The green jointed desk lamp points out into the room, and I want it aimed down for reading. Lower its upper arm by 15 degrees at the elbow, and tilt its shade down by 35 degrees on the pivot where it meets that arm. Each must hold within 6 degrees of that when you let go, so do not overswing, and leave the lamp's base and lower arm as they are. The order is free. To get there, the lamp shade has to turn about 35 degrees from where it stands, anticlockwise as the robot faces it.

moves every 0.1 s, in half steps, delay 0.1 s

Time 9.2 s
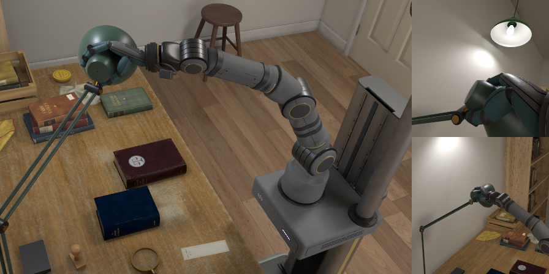C541 R455650470427560466431437536040t512513604i517566605m504565604e575675496

R503510509480500508500t504537487
R505518513472500512500
R508522513468498514500t505536488
R507526515467498513500
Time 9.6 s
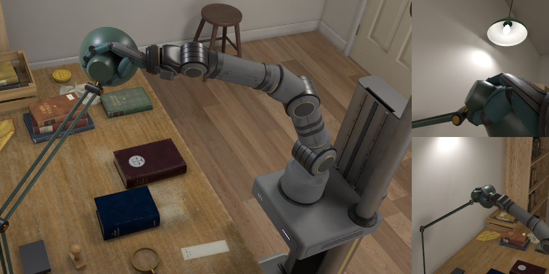C541 R455651471425555463434437541037t512514603i519564604m504564604e578674497

R507532515467498513500
R505540518465498515500
R506546519463498516500
R507548517461498517500t506537487
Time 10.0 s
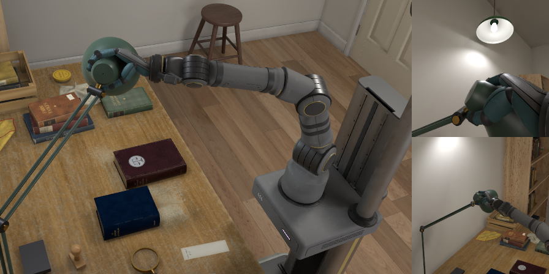C541 R457656474421542455439440551037t512514604i519564604m504563604e585672495

R509546516459498518500
R510544514458498519500
R508546513456498521500
R508546513459498520500
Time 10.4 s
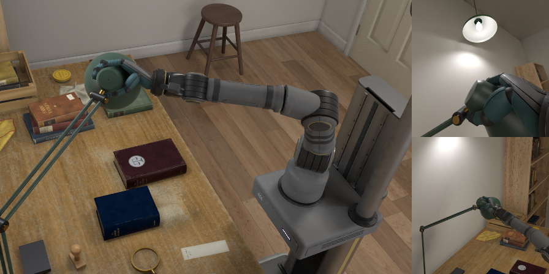C541 R458663477418524448444446563037t511514603i519564604m504563604e588675482

R506546512460498519500t507537487
R505544511463498518500
R503542509465498515500
R502538508469498513500
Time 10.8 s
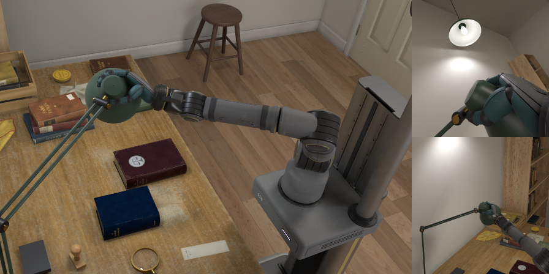C541 R460669479417504445450454573037t512514603i519564604m504563604e588681472

R501534506473498511500e488526475
R501528506476496510500e489524478
R499524504479496510500e490520483
R501516503t507537487e491510492
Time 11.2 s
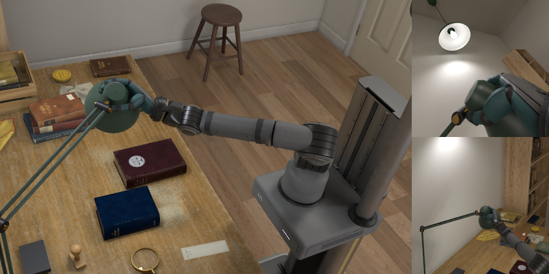C541 R460675480416491446453462579037t512514603i519564604m504563604e586686467

R499510502e495504497
Re497498501
hold
hold
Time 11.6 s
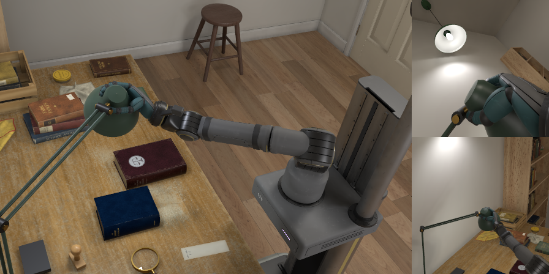C541 R460676481417486446454464581037t513514604i519564604m505563604e586687465

hold
Rt504520496i498486497m499495499
Rt499500500i500499500m500499500
Rt500499500i500501500m500501500
Rt501499500i501501500m500502500
Rt501500500i501501500m500502500
Rt501499500i501501500m500502500
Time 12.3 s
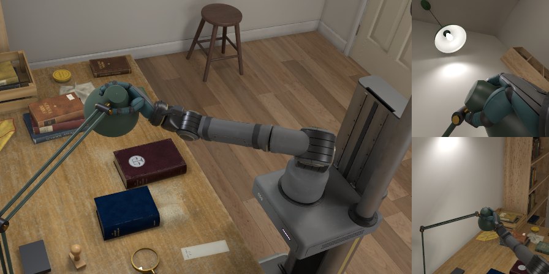C541 R460676481417485446453465581044t512510604i519567605m505566604e586687466

Rt501492500i500508500m499509500
Rt501485500i499516500m499516500
Rt502483500i498515500m498518500
Rt501490500i498507500m498515500
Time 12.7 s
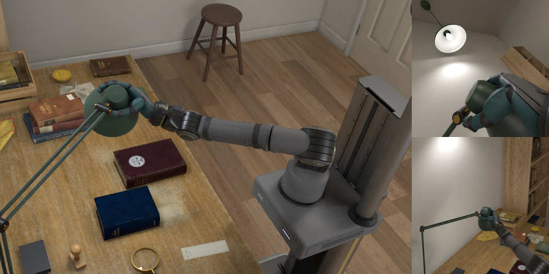C541 R460676480418485445453465581065t512501604i519578605m504578605e586687466

Rt500499500m499509499
Rt500503501m499504500
R505500503m500501500
R515500510m500495501
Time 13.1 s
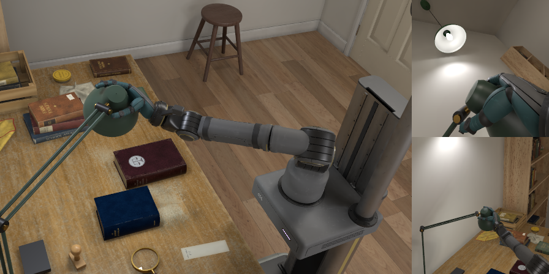C541 R460676480418485445452465581077t513496604i517582605m503590604e585687466

R535496519t500501500m501493501
R557490530m501493501
R575484532
R585480535e580470521
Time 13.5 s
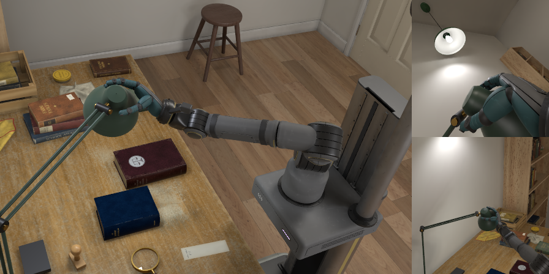C541 R467676483418485445453465581073t513497605i517582605m503583605e590684467

R587476533m500499500e584478519
R584472529e584486516
R573470524
R560472519
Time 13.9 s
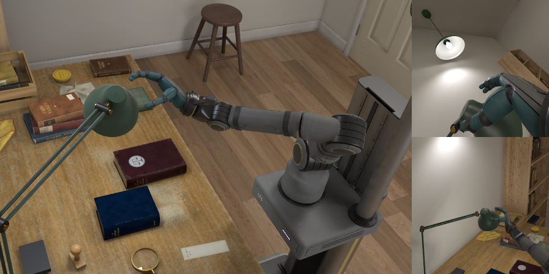C541 R481672488418485445453465581072t513497605i517582605m504582605e603680471

R540480513
R520488506
hold
hold
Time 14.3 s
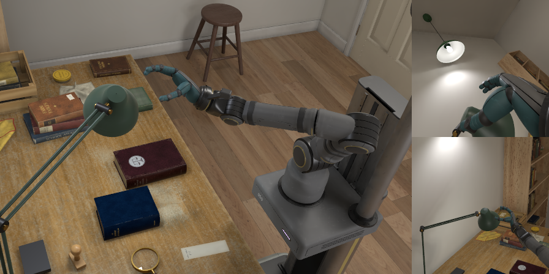C541 R488669490418485445452465581072t513497605i517582605m504582605e612679472

hold
hold
hold
hold
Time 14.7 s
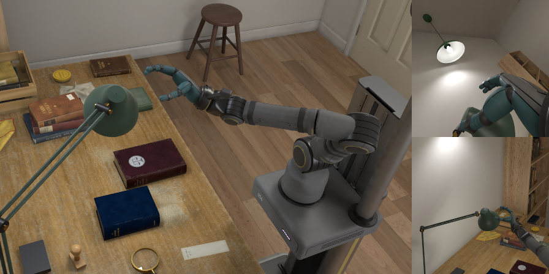C541 R488668490418485445453465581072t513497605i517582605m504582605e612679472

hold
hold
hold
hold
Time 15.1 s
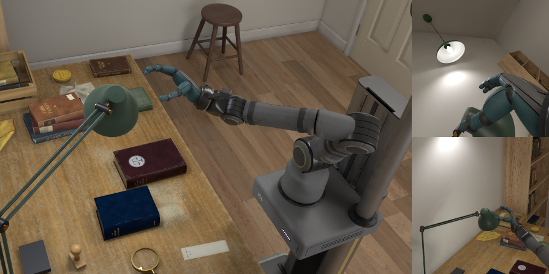C541 R488668490418485445453465581072t513497605i517582605m504582605e612679472

done
